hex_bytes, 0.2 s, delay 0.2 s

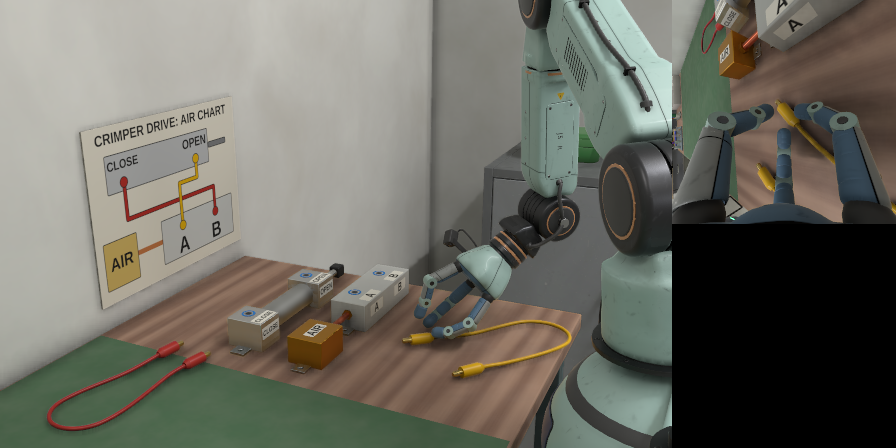R 139 520 1109, -75 65 -17, 63 76 13, 28, tips 0 -22 147, 19 11 147, -19 11 146. Base. Camera 557, -1 31 95, 100 2 0

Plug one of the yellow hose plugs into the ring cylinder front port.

7F08098407F580F803CD7800800800800800800800800800800800800
